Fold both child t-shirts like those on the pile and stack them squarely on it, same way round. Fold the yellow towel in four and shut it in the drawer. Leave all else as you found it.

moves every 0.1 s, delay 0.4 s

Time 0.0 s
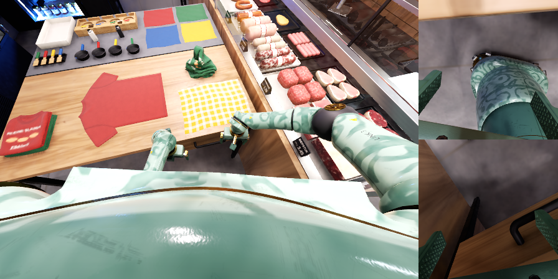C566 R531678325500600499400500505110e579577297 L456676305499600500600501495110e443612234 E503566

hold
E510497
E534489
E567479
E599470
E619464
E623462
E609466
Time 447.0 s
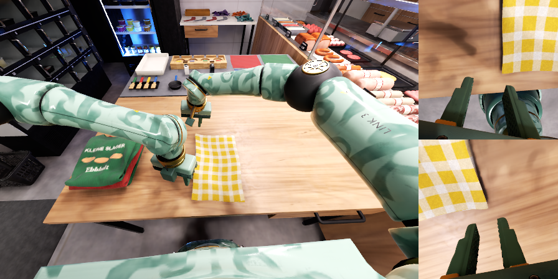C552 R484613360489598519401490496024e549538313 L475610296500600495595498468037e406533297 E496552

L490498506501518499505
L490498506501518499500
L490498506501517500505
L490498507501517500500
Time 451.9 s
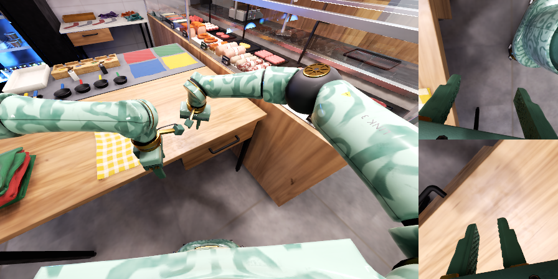C552 R481615356481597514402481499024e551540313 L459607307500600500522500402066e391538288 E496552

R465478472470523534500e523534493
R471468482466528536500e526537490
R481462497462532535500e528539486
R496461512459535534500e529540482
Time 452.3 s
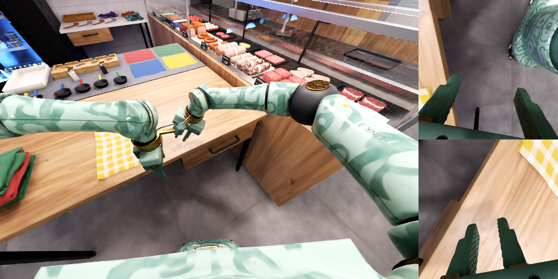C552 R466617342449586495416451524024e556549312 L459607307500600500522500402066e391538288 E496552

R513465526456538533500e531539478
R530475537453540531500e532538474
R545490542453539528500
R558505542453539526500
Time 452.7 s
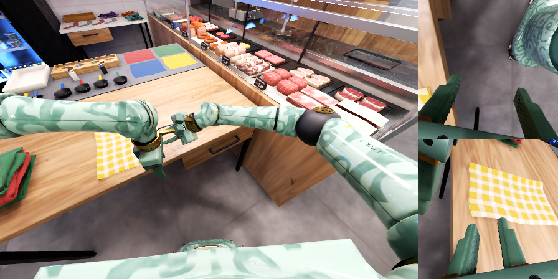C552 R453604334410544492467447578024e567564309 L459607307500600500522500402066e391538288 E496552

R567520536453538523500e530529466
R572532526454536519500e529524465
R572541514456533516500e527520465
R569546501459531514500e525516466
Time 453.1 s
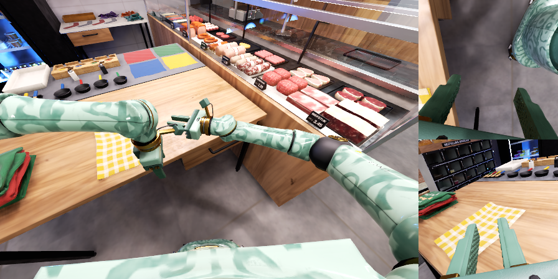C552 R464593349406508533533512593024e580579298 L459607307500600500522500402066e391538288 E496552

R564546490462527511500e523511468
R557543482465524508500e521507471
R549538476470521506500e518504475
R541533474474517504500e516502477
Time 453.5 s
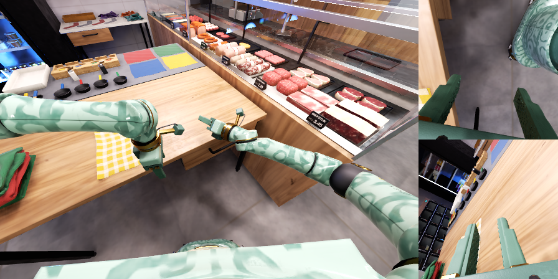C552 R495606361431521570557575534024e593589284 L459607307500600500522500402066e391538288 E496552

R533526474478514503500e513500481
R525519477483510501500e510499486
R518513483488507500500e507500490
R511507489492505501500
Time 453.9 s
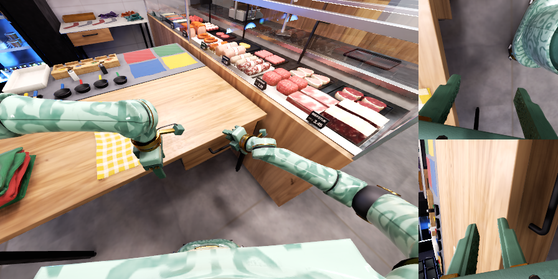C552 R520624354453552572547583471024e603592271 L459607307500600500522500402066e391538288 E496552

R505503495
hold
hold
hold
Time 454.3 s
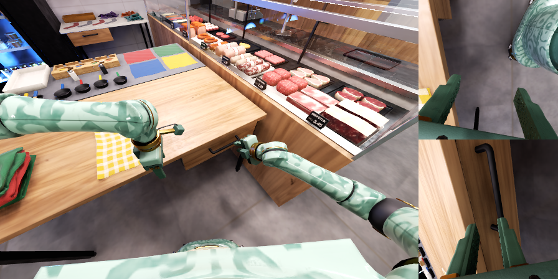C552 R532634345463569562538573443024e608592264 L459607307500600500522500402066e391538288 E496552

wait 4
R497504503
R495510508500500500503
R493515513
R490519516
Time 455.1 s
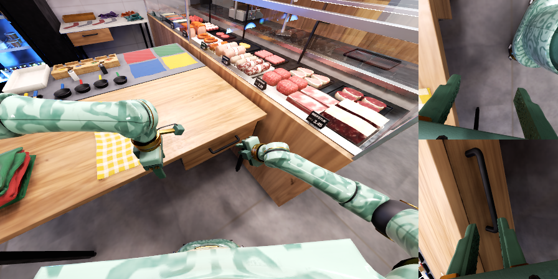C552 R533634343463570561536571440024e609592264 L459607307500600500522500402066e391538288 E496552

R490521517
R491521518500500499500
R490521517
R490520517500500500503
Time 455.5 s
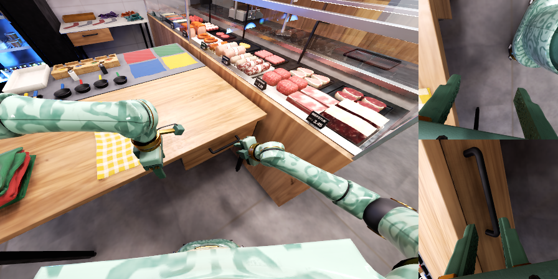C552 R531639347463570561536571440027e605594266 L459607307500600500522500402066e391538288 E496552

R493516514
R495511509
R498505504
R499501501
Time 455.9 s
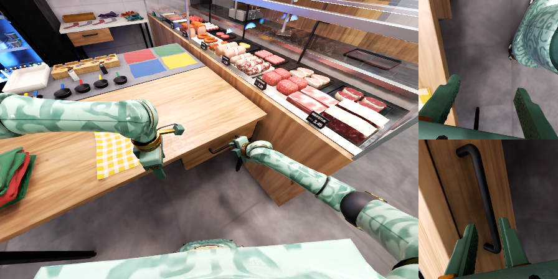C552 R526648355464571561537571439027e596597271 L459607307500600500522500402066e391538288 E496552

hold
hold
hold
R500501501
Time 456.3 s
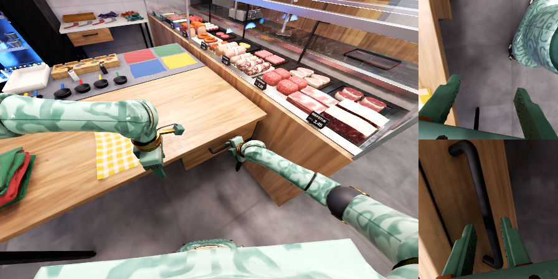C552 R524654359464571560537571439030e591598274 L459607307500600500522500402066e391538288 E496552

R500503503500501500500
R499503504
R498503503
R497503502
R498503503
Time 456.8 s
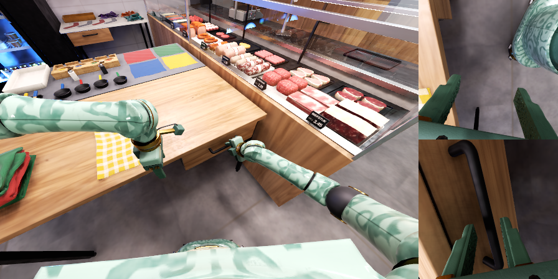C552 R523655360464571561536571439030e591598274 L459607307500600500522500402066e391538288 E496552

R498503503
R498504503
R498504503
R498503503
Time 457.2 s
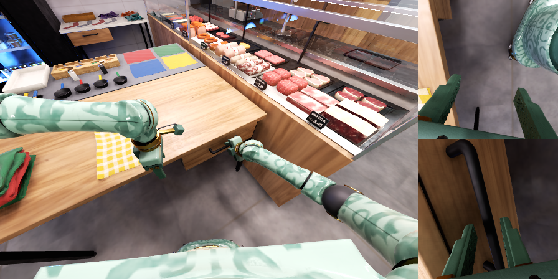C552 R523656362464571561536571439030e588599275 L459607307500600500522500402066e391538288 E496552

R498503503
R499503503
R499503502
hold
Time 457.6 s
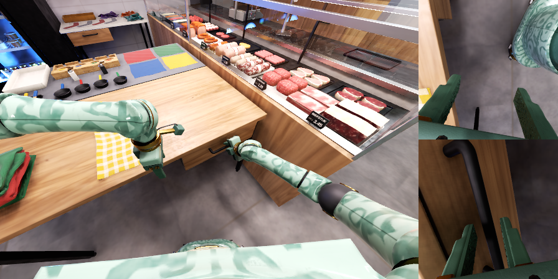C552 R522658363464571561536571439030e586599276 L459607307500600500522500402066e391538288 E496552

hold
hold
R500499500500500500470
hold
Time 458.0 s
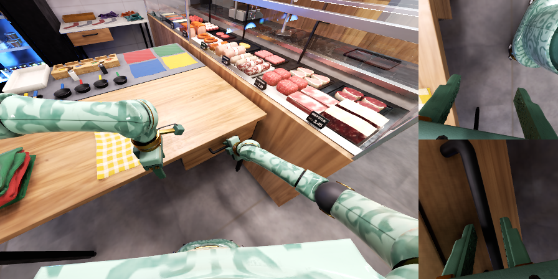C552 R521660364464571561536571439030e585599277 L459607307500600500522500402066e391538288 E496552

hold
hold
hold
hold
R500499499
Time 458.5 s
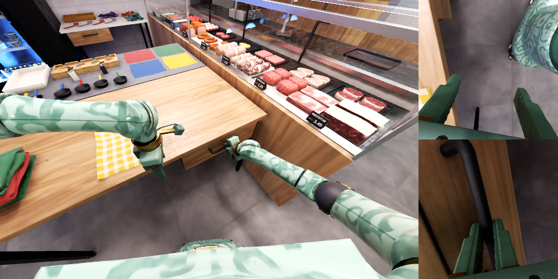C552 R521659364464571561536571439014e585599277 L459607307500600500522500402066e391538288 E496552

R501499498
R502499496
R503499494
R505499491
R506500489499500500500
R507500487
R508499485
R510499483
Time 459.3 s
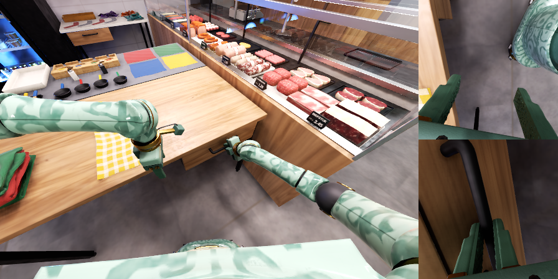C552 R521659364464571561536571439014e585599276 L459607307500600500522500402066e391538287 E496552

R511499482
R512499480
R512499479
R513500479
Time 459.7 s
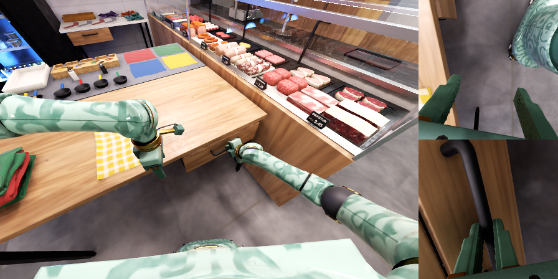C552 R524659360464571561536571439014e589599273 L459607307500600500522500402066e391538287 E496552

R513500479
R513500478
R513500478
R513500479
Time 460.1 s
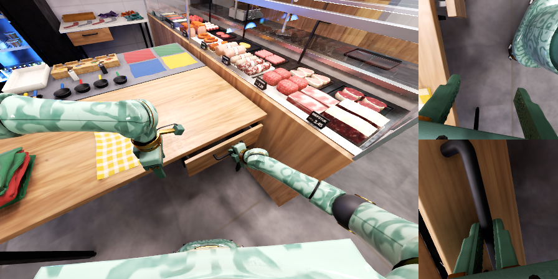C552 R528659353464571561536571439014e594600268 L459607307500600500522500402066e391538287 E496552

R513500479
R513500479
R513500478
R513500478
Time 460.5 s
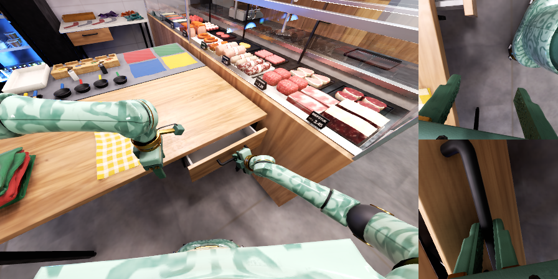C552 R532659345464570561536571440014e600599262 L459607307500600500522500402066e391538287 E496552

R514500478
R513500479
R513500479
R513500479
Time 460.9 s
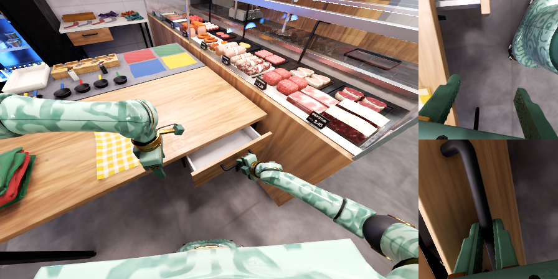C552 R537659338464570561536571440014e605598255 L459607307500600500522500402066e391538287 E496552

R512500480
R511500483
R510500485
R508500487
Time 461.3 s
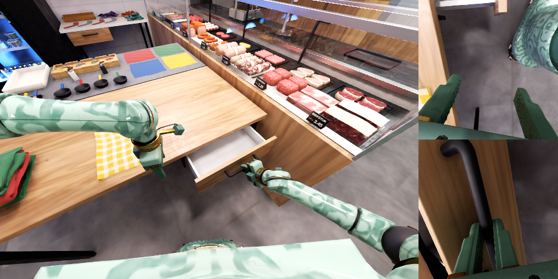C552 R541659330464570561536571440014e610596249 L459607307500600500522500402066e391538288 E496552

R507500489
R506500491
hold
hold
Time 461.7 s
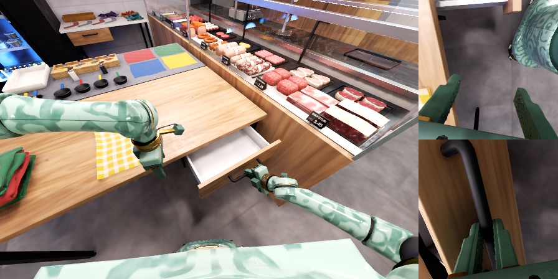C552 R545659324464570561536571440014e614594244 L459607307500600500522500402066e391538288 E496552

hold
R504500495
R505500493
R506500491
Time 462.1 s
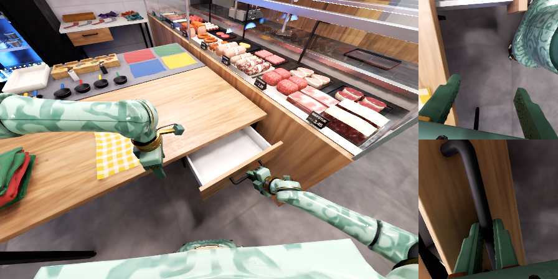C552 R546659322464570561536571439014e615593243 L459607307500600500522500402066e391538288 E496552

R507500490
R506499490
R506499491
R506499491
R506499491
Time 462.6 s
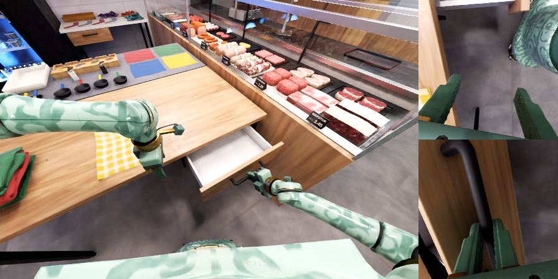C552 R547659321463570561536571440014e616592242 L459607307500600500522500402066e391538288 E496552

R506499491
R506499491
R506499491
R506499491
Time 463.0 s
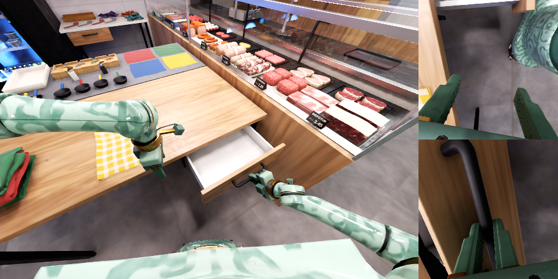C552 R548659318464571561536571439014e617591240 L459607307500600500522500402066e391538288 E496552

R506499491
R506499491
R506499491
R506499491
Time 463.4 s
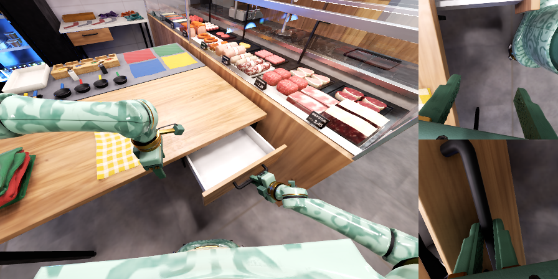C552 R550659316464571561536571439014e618590238 L459607307500600500522500402066e391538288 E496552

R506499491
R506499491
R506499491
R506499491
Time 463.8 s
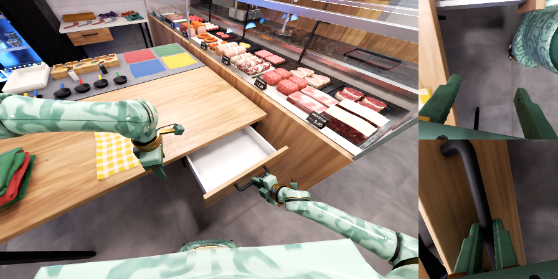C552 R551659314463571561536571439014e619589237 L459607307500600500522500402066e391538288 E496552

R506499491
R506499491
R506499491
R506499491
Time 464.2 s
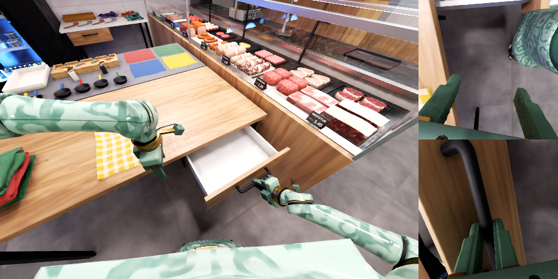C552 R552659312463571561536571439014e620588235 L459607307500600500522500402066e391538288 E496552

R506499491
R506499492
R506499491
R506499491
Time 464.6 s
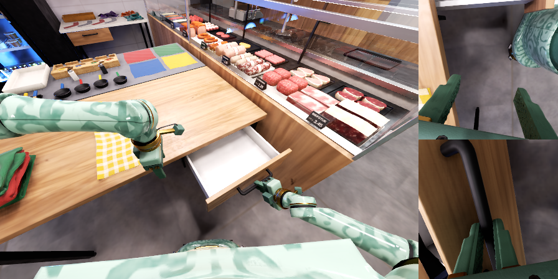C552 R553659310463571561536571439014e621587233 L459607307500600500522500402066e391538288 E496552

R506499491
R506499491
R506499491
R506499491
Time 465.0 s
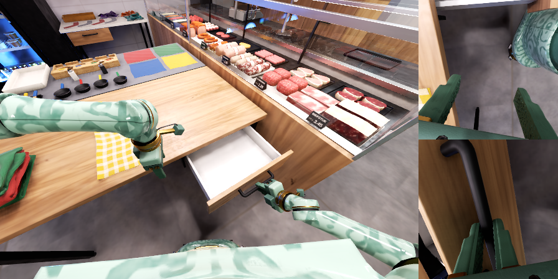C552 R555659308463571561536571439014e622586232 L459607307500600500522500402066e391538288 E496552

R506499491
R506499491
R506499491
R505499491
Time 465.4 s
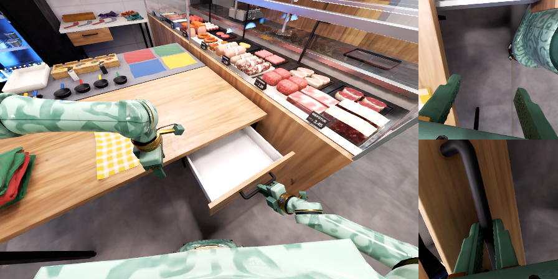C552 R556659306463571561536571439014e622585230 L459607307500600500522500402066e391538288 E496552

R505499492
R506499491
R506499491
R506499491
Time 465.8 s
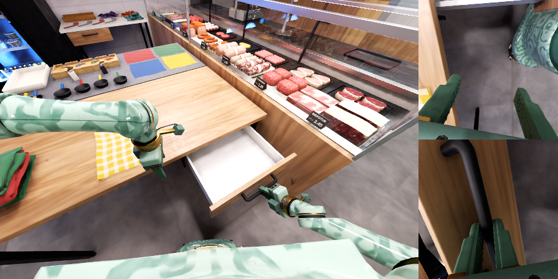C552 R557659303463571561536571439014e623583228 L459607307500600500522500402066e391538288 E496552

R505499492
hold
hold
hold
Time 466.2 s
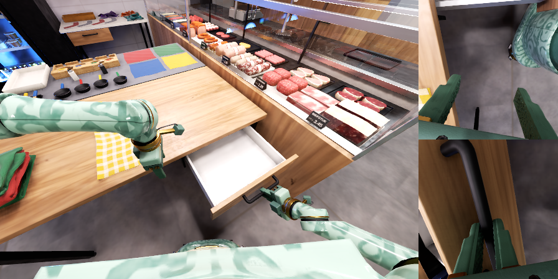C552 R558659301463571561536571439014e624582226 L459607307500600500522500402066e391538288 E496552

R500499499500500500500
hold
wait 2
R500500500
hold
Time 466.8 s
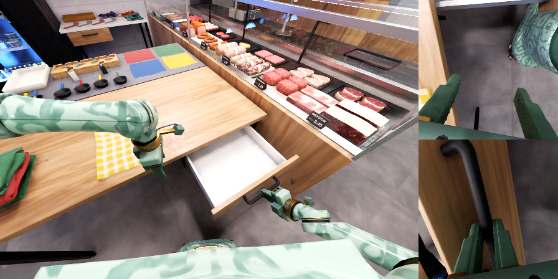C552 R559659301463571561536571439014e624582226 L459607307500600500522500402066e391538288 E496552

hold
hold
R500499500500500500516
R501499498
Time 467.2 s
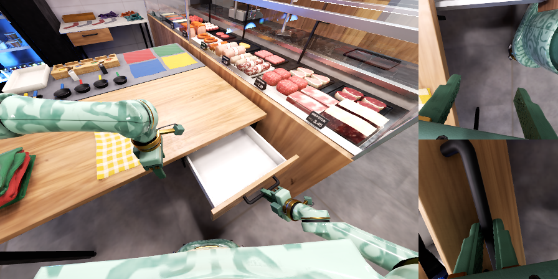C552 R559659301463571561536571439014e624582226 L459607307500600500522500402066e391538288 E496552

R502499497
R501499498499501500500
hold
R500500500
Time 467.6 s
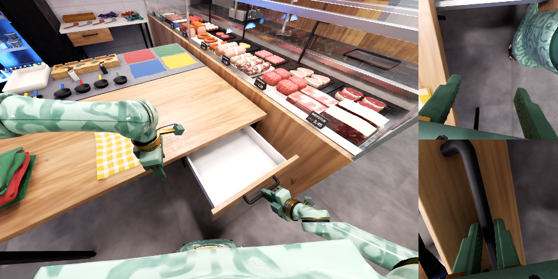C552 R559659301463571561536571439029e624582226 L459607307500600500522500402066e391538288 E496552

hold
hold
R501499499
R504496493501500500500
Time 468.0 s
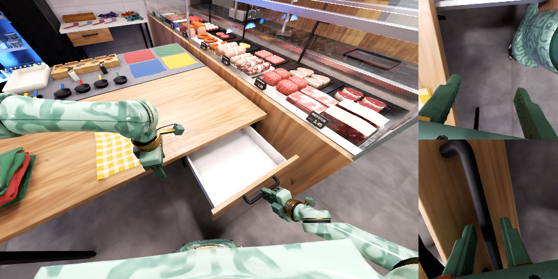C552 R559659300464571560536570438030e624581226 L459607307500600500522500402066e391538288 E496552

R507492488
R507484489498500498500
R505477495494500497500
R505475503490501496500
R506475509487503494500
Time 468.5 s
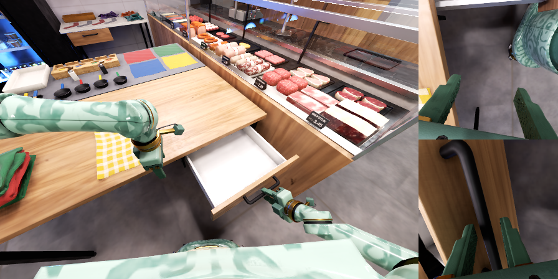C552 R560658299464571561536571439030e625580224 L459607307500600500522500402066e391538288 E496552

R505473512486503493500
R502472513485503494504
R496474515485504495500
R490476517487506495507
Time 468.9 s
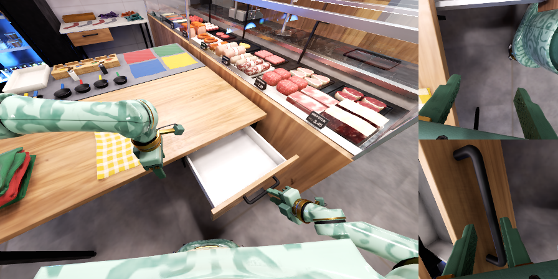C552 R563650297467577555538564433030e631570230 L459607307500600500522500402066e391538288 E496552

R485478520488506496500
R482481522489506497504
R481483524490506497500
R480483525491505496504
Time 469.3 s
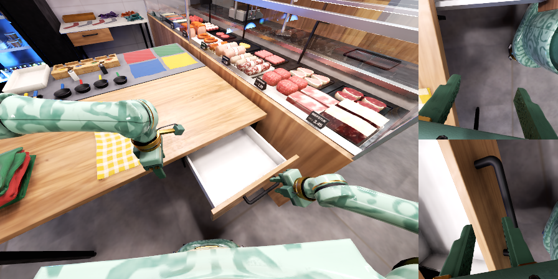C552 R564638303478590538539544419034e632566243 L459607307500600500522500402066e391538288 E496552

R479482524492505496500
R479482523492506497506
R478481521493507497500
R475481520495508497506
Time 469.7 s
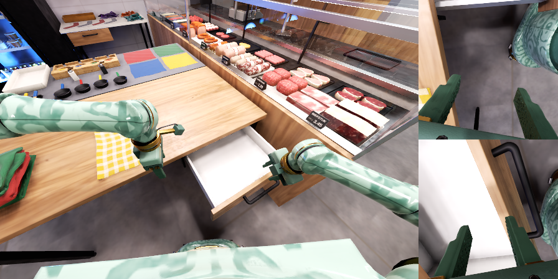C552 R556629313486596524533527409042e622579257 L459607307500600500522500402066e391538288 E496552

R473483517495508498500
R471483515495508498505
R470484514495508498500
R470485512495507498503
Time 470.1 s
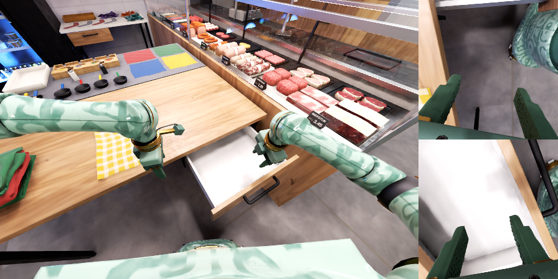C552 R546621323493599512525514404052e609581277 L459607307500600500522500402066e391538288 E496552

R476488509496505498500e474489521
R483491506498504499500
R491495502499502500500
hold
